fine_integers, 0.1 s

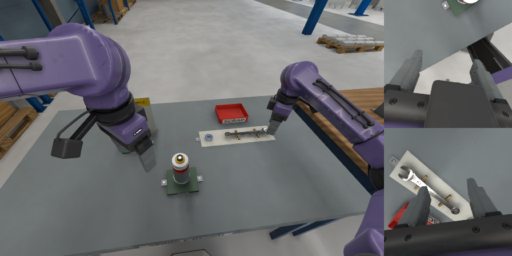R 519 -376 156, -1 0 -100, -82 58 1, 60. L 346 94 293, 1 -1 -100, -68 -74 0, 80. Base. Head -7 46. Camera 130 -9 588, 69 -8 -72, -12 -99 0
51946,-37550,15636,14406,-27818,-124,6000,34648,9419,29265,29231,-11368,156,8000,0,0,0,-1197,8009

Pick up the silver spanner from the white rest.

57862,-36106,12475,18973,-25060,14,6000,32606,10863,29065,28602,-13009,-11,8000,0,0,5,-1200,8006
